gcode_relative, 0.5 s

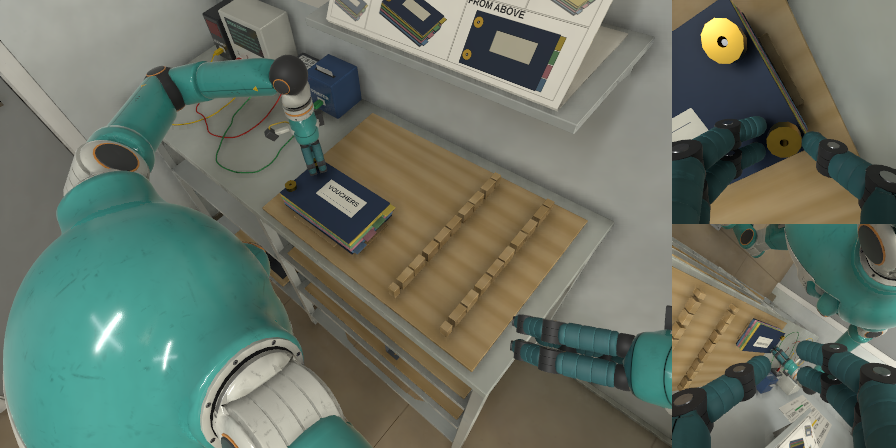R 287 -369 363, -14 79 -60, -65 38 66, 19, tips 0 -19 145, 12 18 146, -12 18 147. L 444 225 76, 1 -1 -100, 49 87 0, 28, tips 0 23 146, 12 -22 146, -12 -22 147. Base. Camera 94 -389 786, 30 51 -81, 72 -67 -16

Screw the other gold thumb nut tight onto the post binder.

T1 G91 G1 X0.0 Y0.0 Z0.0 A0.0 B0.0 C0.0 S19.5
T2 G91 G1 X0.1 Y0.2 Z-0.8 A-0.3 B0.5 C41.6 S28.0
